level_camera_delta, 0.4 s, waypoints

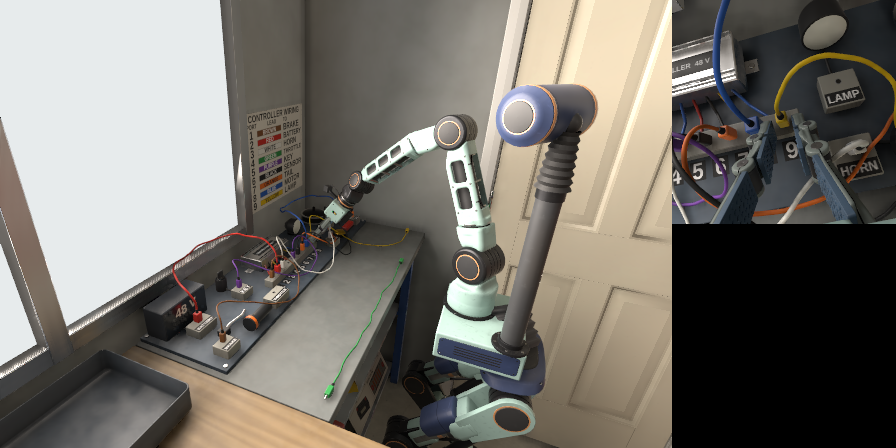R -54 607 1266, -54 81 22, 38 0 92, 22. Base. Camera 678, 1 40 91, 100 -3 0

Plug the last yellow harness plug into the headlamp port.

R565408492509481485518 B500500500
